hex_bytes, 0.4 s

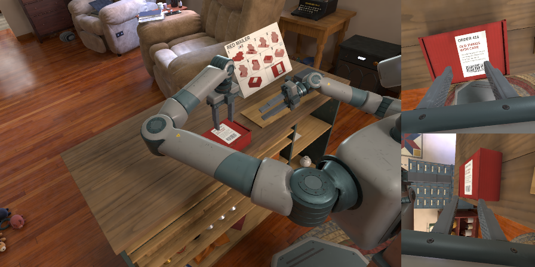R 201 734 923, -87 31 -38, 28 95 13, 40. L 24 711 855, -2 100 2, 78 0 62, 66. Base. Camera 863, -7 66 74, 99 10 0

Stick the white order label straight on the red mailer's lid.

7FC7FA801800800800B0B9A76EB5A6800800800603800800800
